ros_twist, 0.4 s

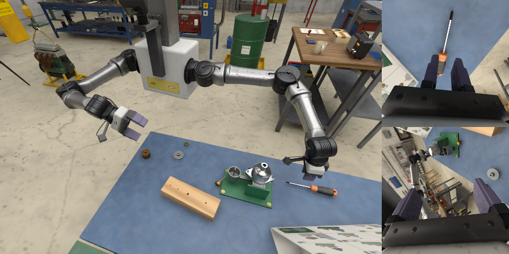R 467 126 301, -15 85 -50, 9 -49 -86, 94. L 259 802 103, -3 15 -99, -99 -11 1, 26. Base. Camera 835 527 787, -65 -31 -69, -41 91 -2

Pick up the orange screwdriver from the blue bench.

right_twist: {linear: {x: 0.000, y: 0.000, z: 0.000}, angular: {x: 0.00, y: 0.00, z: 0.00}}
right_gripper: {position: 0.094}
left_twist: {linear: {x: -0.004, y: 0.012, z: -0.066}, angular: {x: 0.00, y: 0.00, z: 0.00}}
left_gripper: {position: 0.026}
cmd_vel: {linear: {x: 0.000, y: 0.000}, angular: {z: 0.000}}
